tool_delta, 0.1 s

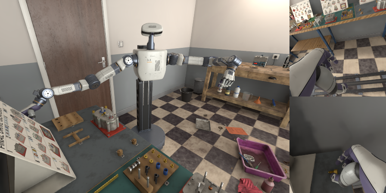R -688 493 655, 21 78 -59, -94 0 -34, 14, tips 15 27 124, 15 67 125, 6 44 74, -10 41 67, -21 39 60. L 573 355 974, -29 95 10, 35 1 94, 41, tips 15 -8 124, 15 -85 126, 7 -44 74, -10 -40 66, -22 -39 60. Base. Camera 1379, 0 41 91, 100 -1 0

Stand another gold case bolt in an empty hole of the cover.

R492500511500500499501t500500500i500500501m500500500r500500500l500500499 L500500500500500500501t500500500i500500500m500500500r500500500l500500500 B500500500
